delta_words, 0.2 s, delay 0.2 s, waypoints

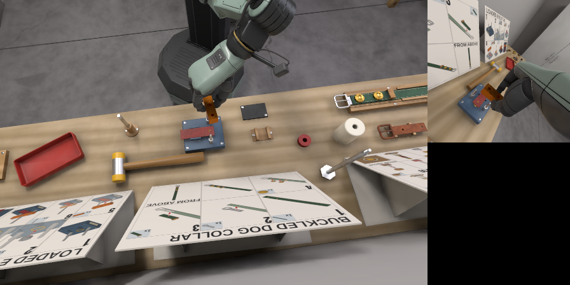R -20 568 308, -8 99 -10, -92 -11 -37, 9, tips 20 36 148, 21 73 150, 8 54 76, -13 51 68. Base. Camera 708, -1 94 34, 100 1 0

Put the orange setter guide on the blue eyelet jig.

R left 2 down 6 near 17 tipaway 3 cw 4 close 9t503522493i504479492m500500500r500499500 B500500501
